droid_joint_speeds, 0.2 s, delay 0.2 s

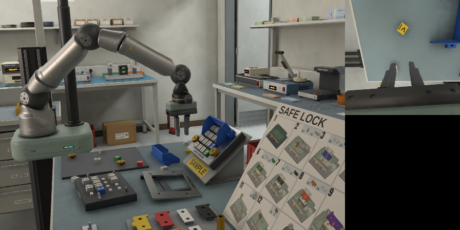R joints -47 47 23 77 -20 60 68, 344 540 61, 0 0 -100, 8 -100 0, 27. Torso joints 500. Base. Camera 1634 119 428, -94 28 -21, 29 96 -3

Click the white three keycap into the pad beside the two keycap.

[-0.06, 0.09, -0.02, -0.03, -0.02, -0.06, 0.05, 0.75, 0.000, 0.000, 0.000, 0.00]
